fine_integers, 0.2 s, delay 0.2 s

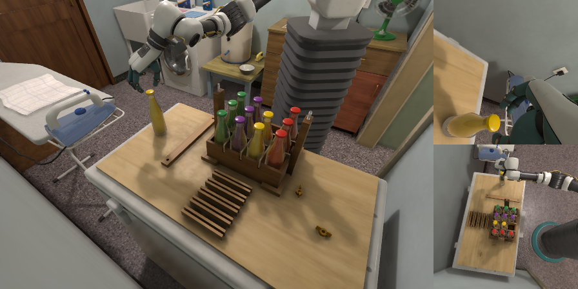R 390 -766 1069, -21 -14 -97, 56 -83 0, 39, tips 14 20 124, 24 74 125, 6 74 125, -10 41 66, -22 39 60. Base. Camera 1053 -531 1425, -71 -1 -70, 2 100 -3
38974,-76557,106884,29131,8920,-3761,3899,1448,1991,12430,2373,7395,12530,612,7384,12485,-985,4062,6636,-2153,3896,5970,0,0,0

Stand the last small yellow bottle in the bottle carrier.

38940,-76430,105071,29099,8901,-3667,3913,1453,2017,12428,2378,7335,12539,610,7389,12481,-988,4068,6642,-2132,3891,5972,3,-8,0
